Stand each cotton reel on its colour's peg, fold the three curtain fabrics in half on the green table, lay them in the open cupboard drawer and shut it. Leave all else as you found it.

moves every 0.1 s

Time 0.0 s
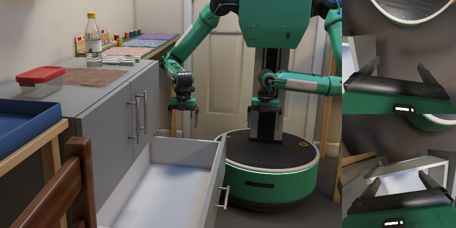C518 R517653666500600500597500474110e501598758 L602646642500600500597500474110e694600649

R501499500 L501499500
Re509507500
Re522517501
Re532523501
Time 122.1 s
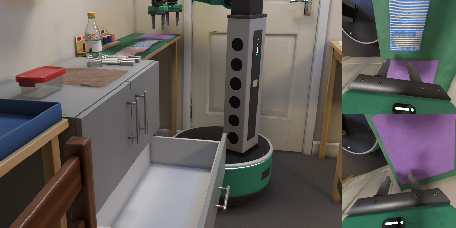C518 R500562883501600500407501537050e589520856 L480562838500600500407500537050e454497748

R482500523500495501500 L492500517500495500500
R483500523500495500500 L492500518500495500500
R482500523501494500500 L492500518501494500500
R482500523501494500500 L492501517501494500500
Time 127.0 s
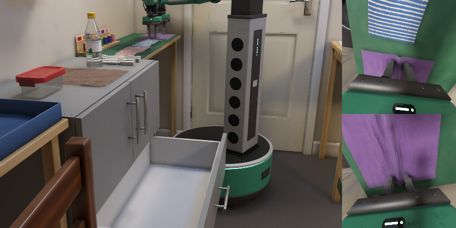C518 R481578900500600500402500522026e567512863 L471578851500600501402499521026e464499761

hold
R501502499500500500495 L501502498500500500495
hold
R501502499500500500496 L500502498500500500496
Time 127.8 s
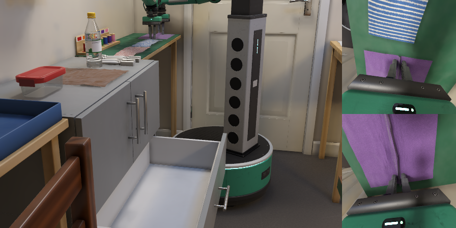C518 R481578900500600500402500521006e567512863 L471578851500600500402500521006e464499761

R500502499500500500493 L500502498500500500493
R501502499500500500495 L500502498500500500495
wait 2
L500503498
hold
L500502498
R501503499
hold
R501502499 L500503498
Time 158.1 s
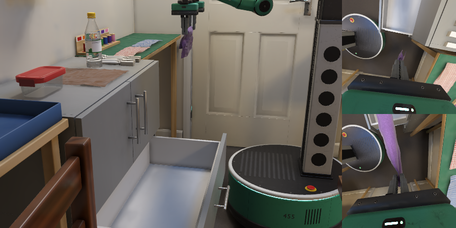C518 R528551729500600500402499520008e614523755 L518551681500600500402500520002e542488594

B465551500
B468547500
B471541501
B476534501
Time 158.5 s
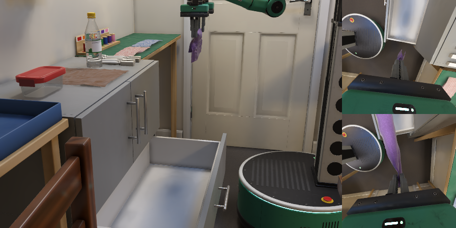C518 R537551707500600501402500519008e623523732 L528551658500600501402500520002e552488571

B482526500
B488517500
B494508500
B499506500
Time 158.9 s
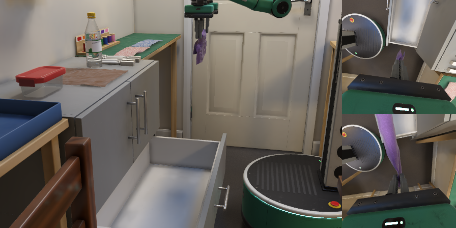C518 R540551700500600500402499519008e627523723 L531551652500600501402500520002e556488563

B500512500
B500522500
B499533500
B499543500
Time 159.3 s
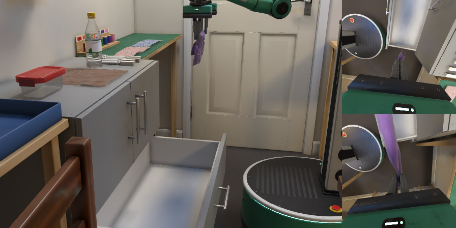C518 R538551690500600500402500520008e626523715 L528551642500600500402500520002e554488554

B498551499
B498557499
B498562500
B498565500
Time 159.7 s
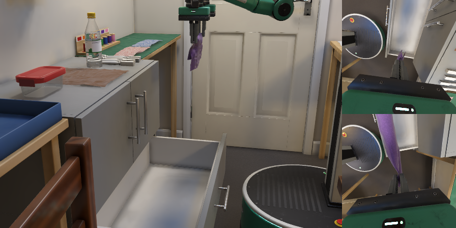C518 R534551665500600500402500520008e622523691 L524551616500600500402500520002e550488530

B498567500
B498568500
B498566500
B498563500
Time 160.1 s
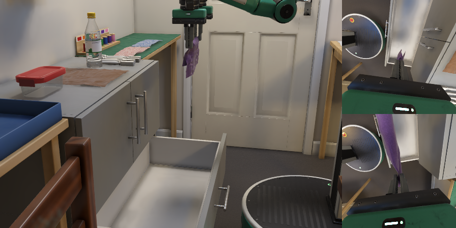C518 R529551636500600501402500520008e617523662 L519551587500600501402500520002e545488501

B498558500
B498552499
B498545500
B499536500
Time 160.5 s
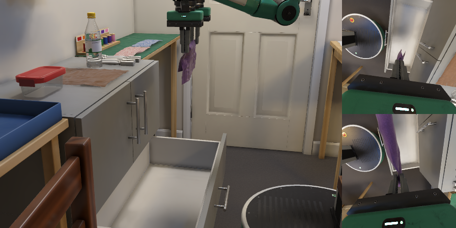C518 R525551614500600501402500520008e613523639 L515551566500600501402500520002e541488479

B499526500
B499516500
hold
hold
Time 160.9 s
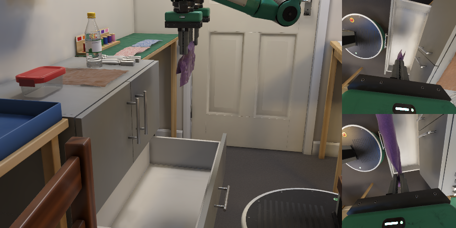C518 R524551609500600501402500520008e611523632 L514551560500600501402500520002e539488471

hold
hold
hold
hold
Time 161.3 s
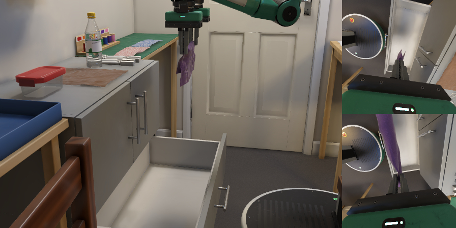C518 R524551609500600500402500520008e611523632 L514551561500600500402500520002e539488471

hold
hold
hold
R501500500 L501500500
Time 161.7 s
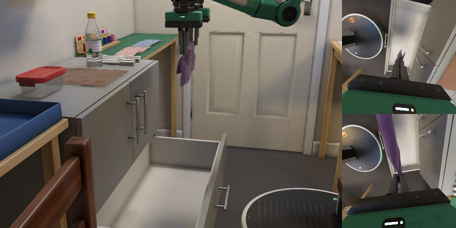C518 R524551609500600500402500520008e611523632 L514551561500600500402500520002e539488471

R501502500e498503500 L501502500e500503501
R501506500e498507500 L501506500e499507501
R501509500e498510500 L501509500e499511501
R501512501e498513500 L501512500e500513501
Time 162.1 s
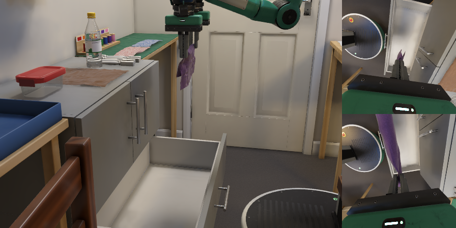C518 R524555609500600500402500520008e611526632 L514555561500600500402500520002e539490471

R501515500e498516500 L501515500e500516501
R501519500e498519500 L501518500e500519501
R501521500e499520500 L501521500e500521502
R501524501e500520500 L501524501e500522502
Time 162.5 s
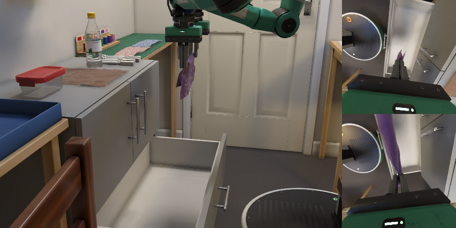C518 R524564609500600500402500520008e611534632 L514564561500600500402500520002e540498471

R501524501e500520500 L501524501e500522502
R501522500e499520500 L501522500e500521501
R501519500e498520500 L501519499e500520501
R501518500e498520500 L501518499e500520501
